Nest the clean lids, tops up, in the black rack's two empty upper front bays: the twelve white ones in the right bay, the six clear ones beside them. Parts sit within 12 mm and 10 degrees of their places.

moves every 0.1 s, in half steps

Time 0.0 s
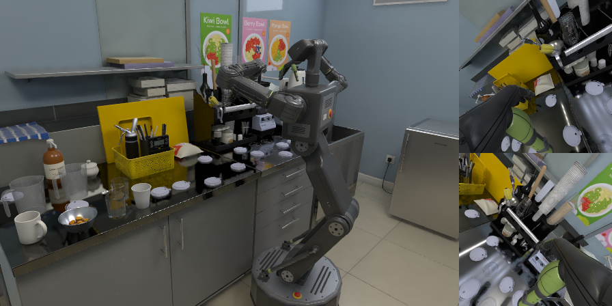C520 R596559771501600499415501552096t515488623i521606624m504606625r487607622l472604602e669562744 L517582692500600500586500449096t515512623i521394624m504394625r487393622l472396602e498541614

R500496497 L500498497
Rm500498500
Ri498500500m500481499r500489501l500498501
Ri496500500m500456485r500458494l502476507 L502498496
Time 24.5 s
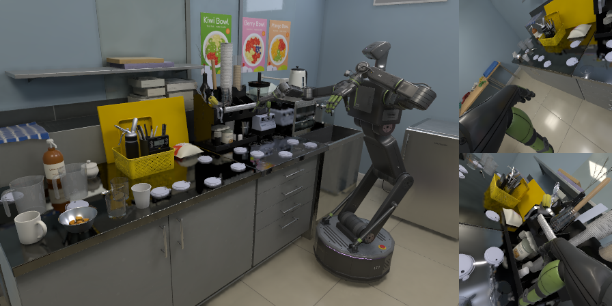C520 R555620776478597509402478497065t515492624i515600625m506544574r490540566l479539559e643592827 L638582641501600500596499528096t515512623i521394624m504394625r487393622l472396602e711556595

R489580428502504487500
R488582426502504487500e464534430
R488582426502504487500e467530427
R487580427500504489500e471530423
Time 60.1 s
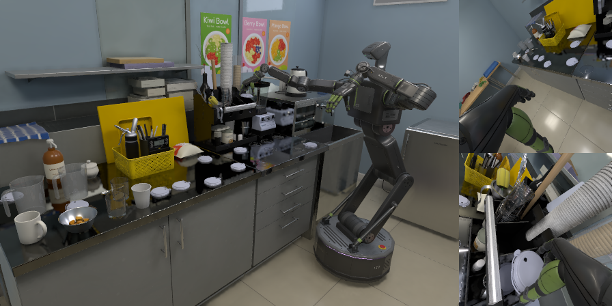C520 R532594825493599511400493498058t515496625i515594626m506544566r490542559l478541553e631571815 L638582641501600500596499528096t515512623i521394624m504394625r487393622l472396602e712556595

R500502497
R499510496
R502520496501500499500
R503528497
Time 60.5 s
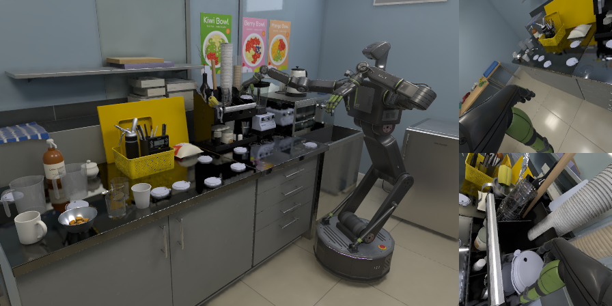C520 R531597824493599511400493497058t515496625i515594626m506544566r490542559l478541553e631572814 L638582641501600500596499528096t515512623i521394624m504394625r487393622l472396602e712556595

R503536500
R503544500
R503554500
R503564500497500500500
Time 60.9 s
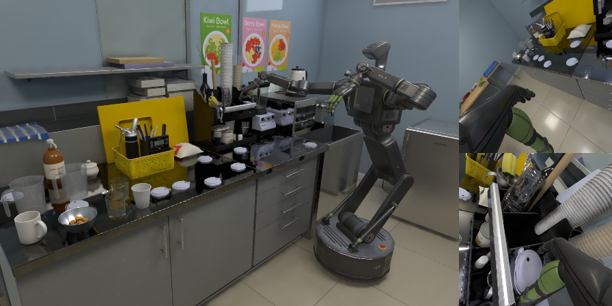C520 R531609825493599511400494498058t515496625i515594626m506544566r490542559l478541553e632578816 L638582641500600500596499528096t515512623i521394624m504394625r487393622l472396602e712556595

R503568500
R503566500499500499500
R501552499
R503534497499500499500
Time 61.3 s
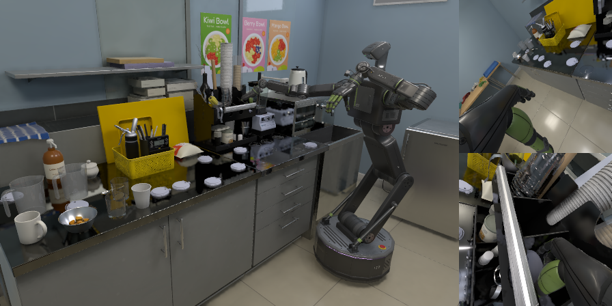C520 R531622825494599510400495498058t515496625i515594626m506544566r490542559l478541553e633584816 L638582641501600500596499528096t515512623i521394624m504394625r487393622l472396602e712556595

R504516499
hold
hold
hold
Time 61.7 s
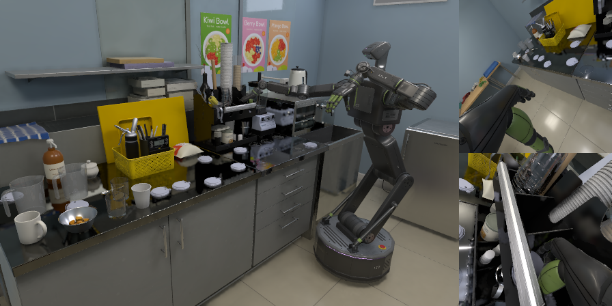C520 R531624825495599509400495498058t515496625i515594626m506544566r490542559l478541553e633585816 L638582641500600500596499528096t515512623i521394624m504394625r487393622l472396602e712556595

hold
Rt500503500i500497500
Rt500501500i500499500
R503494497t500499500i500501500
